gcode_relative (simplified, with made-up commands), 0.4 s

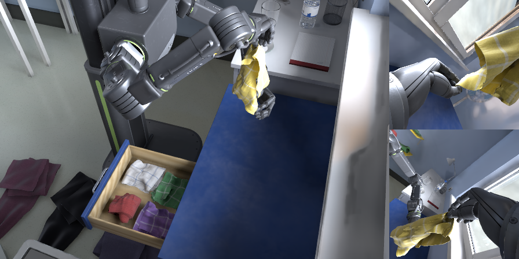R 484 -206 616, 18 31 -93, 14 93 34, 0, tips 14 37 105, 18 47 106, 4 42 107, -11 38 102, -23 40 92. L 504 -201 370, -26 -96 8, -97 26 0, 6, tips 13 -28 104, 18 -46 106, 3 -47 105, -10 -50 102, -23 -54 92. Base. Camera 606 -992 1217, -23 60 -77, 95 32 -3

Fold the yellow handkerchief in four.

T2 G91 G1 X0.0 Y0.0 Z0.0 A0.0 B0.0 C0.0 S0.0
T2 M100 (thumb) -0.9 -4.9 0.1
T2 M100 (index) 0.1 5.0 -1.6
T2 M100 (middle) 0.0 5.8 0.2
T2 M100 (ring) 0.0 4.7 0.1
T2 M100 (little) -0.2 7.0 0.1
